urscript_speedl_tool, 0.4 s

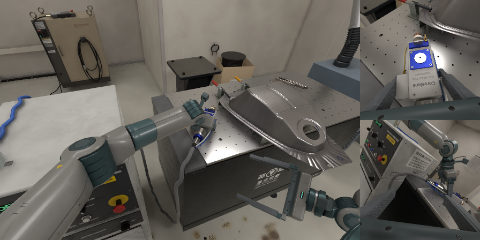R 226 522 336, -80 21 57, 43 -46 77, 128. L 110 557 639, 27 75 61, 92 0 -40, 98. Camera 579, 0 64 77, 100 0 0

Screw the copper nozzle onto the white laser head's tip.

speedl(in_tool([0.000, 0.000, 0.000, 0.00, 0.00, 0.00]), a=5) # right
rq_move(0) # right
speedl(in_tool([0.005, -0.002, 0.005, 0.06, 0.00, -0.06]), a=5) # left
rq_move(80) # left
